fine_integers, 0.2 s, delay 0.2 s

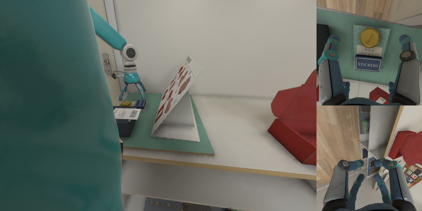R 403 -281 996, 54 24 -80, 82 5 57, 38, tips 0 -26 123, 26 0 123, 0 26 123, -26 0 123. L 274 619 887, -1 0 -100, -32 95 0, 126, tips 0 83 117, 83 0 118, 0 -82 117, -83 0 117. Base. Head 60 30. Camera 121 78 1133, 43 75 -50, 87 -50 0
40258,-28050,99568,18193,20701,8226,3813,0,-2575,12275,2596,0,12337,0,2577,12327,-2580,0,12322,27368,61928,88680,5152,-30934,9,12610,0,8304,11677,8288,0,11758,0,-8246,11738,-8279,0,11711,0,0,0,10475,5234

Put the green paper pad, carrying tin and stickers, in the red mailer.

40255,-28049,99570,18190,20698,8230,3832,0,-2582,12274,2628,0,12346,0,2636,12356,-2642,0,12335,26967,62215,88674,3546,-31153,0,12610,0,10086,10418,10062,0,10408,0,-10042,10386,-10055,0,10361,-12,0,0,10461,5237
